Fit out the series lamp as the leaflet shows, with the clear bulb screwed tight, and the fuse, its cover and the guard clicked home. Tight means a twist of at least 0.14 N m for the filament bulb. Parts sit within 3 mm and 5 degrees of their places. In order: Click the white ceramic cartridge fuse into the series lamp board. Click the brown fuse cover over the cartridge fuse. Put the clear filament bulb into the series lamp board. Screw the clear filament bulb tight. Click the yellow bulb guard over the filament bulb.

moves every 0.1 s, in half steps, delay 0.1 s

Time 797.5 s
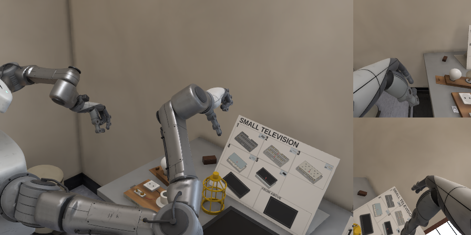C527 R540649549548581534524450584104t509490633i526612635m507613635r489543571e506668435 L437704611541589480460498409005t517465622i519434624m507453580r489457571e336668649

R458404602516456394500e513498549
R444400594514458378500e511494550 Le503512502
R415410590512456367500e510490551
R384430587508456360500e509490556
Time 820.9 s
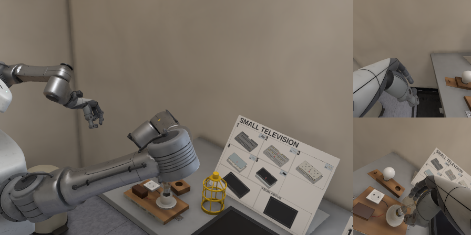C527 R500716555500600500576500565047t513517634i525580636m507580635r489546560e501633459 L429704620542589482465497406005t517465622i519434624m507453580r489457571e323667647

hold
R497508498
R497518498501500498500
R497524498
R499522497501504498500
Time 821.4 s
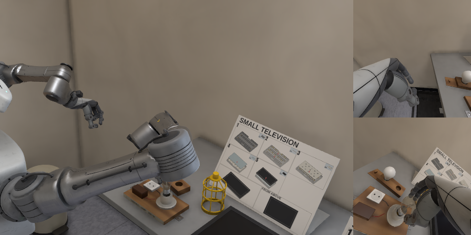C527 R499718555500600501576499565047t513517634i525580636m507580635r489546560e502634460 L429704620542589482465497406005t517465622i519434624m507453580r489457571e323667647

R499514497500530500500
R499504497500562500500e496490569
R497500498500588500500
R498500499498602499500
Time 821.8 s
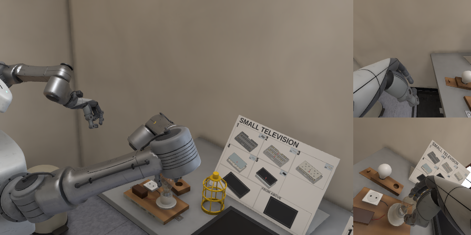C527 R500721554500600501588499548046t513518634i525580636m507580635r489546560e502634466 L429704620542589482465498406005t517465622i519434624m507453580r489457571e323667647

R498500499498610499500e485502614
R497500498498610499500
R497500498498610499500
R498500499498610499500
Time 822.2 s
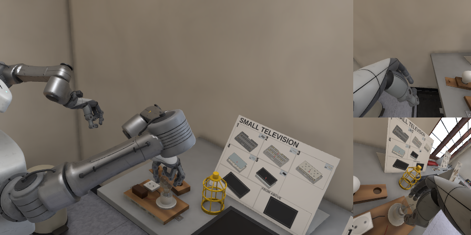C527 R499721554500600501597500475046t513518634i525580636m507580635r489546560e500634487 L429704620542589482465498406005t517465622i519434624m507453580r489457571e323667647

R498500496497612501500e485520571
R498502496497610501500e480508561
R497500498498610499500e482506550
R498500499500610500500e495520530
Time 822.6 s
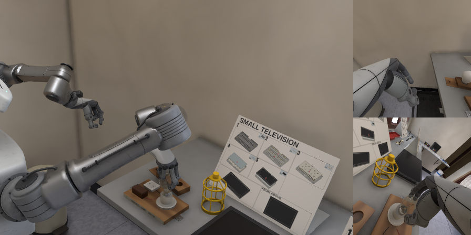C527 R499721554500600500558499419046t513518634i525580636m507580635r489546560e497637500 L429704620542589482465498406005t517465622i519434624m507453580r489457571e323667647

R499500497500610500500
R499500497500610500500
R499500497500610500500
R498500496502610501500e526530467
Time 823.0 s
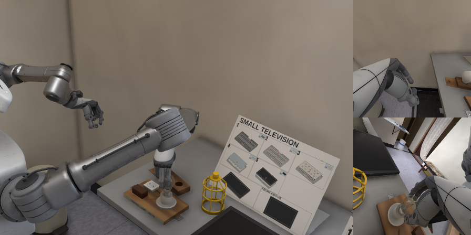C527 R499721554501600499473499404046t513518634i525580636m507581635r489546560e498642502 L429704620542589482465497406005t517465622i519434624m507453580r489457571e323667647

R498500496502610501500
R499500497502612501500
R499500497501610503500
R499500497503610502500
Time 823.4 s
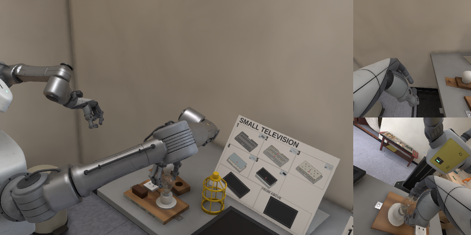C527 R499721554501600499413500451046t513517634i525580636m507580635r489546560e503646492 L429704620542589482465497406005t517465622i519434624m507453580r489457571e323667647

R499500497503612502500
R499500497503612502500
R499500497502612501500
R499500497502610501500
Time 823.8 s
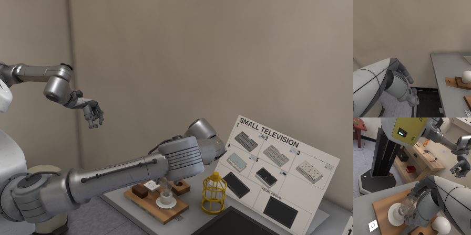C527 R499722555500600499404500528046t513517634i525580635m507580635r489546560e507646472 L429704620542589482465497407005t517465622i519434624m507453580r489457571e323667647

R499500497504610500500e484466418
R498500496504608500500
R498498496503594499500e476454460
R498498496503574499500e481464481
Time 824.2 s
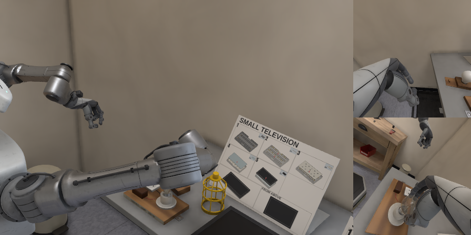C527 R499722555500600500452500588046t513517634i525580635m507580635r489546560e503638456 L429704620542589482465497407005t517465622i519434624m507453580r489457571e323667647

R497498498503542499500
hold
R497498498502502501500
Rt502518497
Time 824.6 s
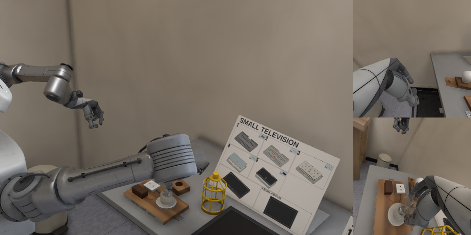C527 R499722555500600501484499599046t513517634i525580636m507580635r489546560e500632453 L429704620542589482465497406005t517465622i519434624m507453580r489457571e323667647

Rt502518497
Rt501513498i500492498m500494498
R497498498500498500500t500504500i500497500m500498500
R497498498500496500500t500499500i500501500m500501500
R497498498501494498500
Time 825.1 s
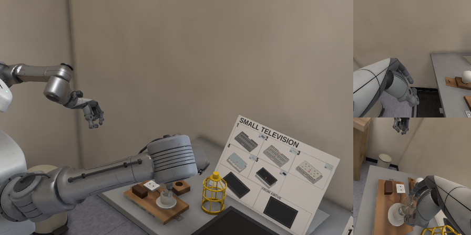C527 R499722555499600501484499599048t513517634i526581636m507581636r489546560e501633453 L429704620542589482465497406005t517465622i519434624m507453580r489457571e323667647

R497500498501494498500i500501500m500501500
R497500498500494500500t500499500m500501500
R499498497500490500500t500497500i500503500m500503500
R499498497500466500500t499494500i500507500m500507500r500499503
